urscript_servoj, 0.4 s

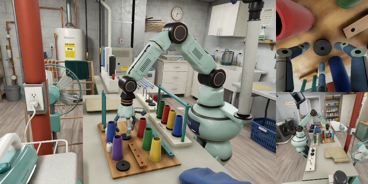R joints -9 38 96 -2 38 -21, 503 86 49, 0 0 -100, 85 53 0, 69, tips 0 -43 147, 37 21 147, -37 21 147. Torso joints 270. Base. Camera 683 919 525, -26 -92 -29, -97 25 5
servoj([-0.1606, 0.6568, 1.6806, -0.0332, 0.6654, -0.3680])
rq_move(131)
set_thumb([0.000, -0.043, 0.147])
set_index([0.037, 0.021, 0.147])
set_middle([-0.037, 0.021, 0.147])
set_torso([0.270])
set_base([0.000, 0.000, 0.0000])

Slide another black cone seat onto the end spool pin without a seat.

servoj([-0.1618, 0.7014, 1.6750, -0.0351, 0.6257, -0.3649])
rq_move(135)
set_thumb([0.000, -0.040, 0.147])
set_index([0.035, 0.020, 0.147])
set_middle([-0.035, 0.020, 0.147])
